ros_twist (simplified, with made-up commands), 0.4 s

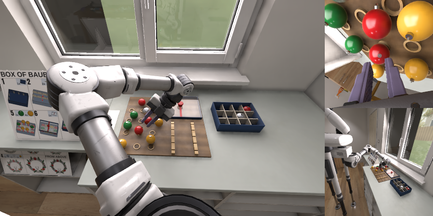R 613 199 72, -40 57 -72, -13 -81 -57, 20. Base. Head 16 45. Camera 248 22 560, 68 19 -71, 28 -96 0

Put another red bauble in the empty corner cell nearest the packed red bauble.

twist: {linear: {x: -0.007, y: 0.007, z: -0.017}, angular: {x: 0.05, y: 0.11, z: -0.04}}
gripper: {position: 0.015}
cmd_vel: {linear: {x: 0.000, y: 0.000}, angular: {z: 0.000}}
head: {pan: 0.00, tilt: 0.00}
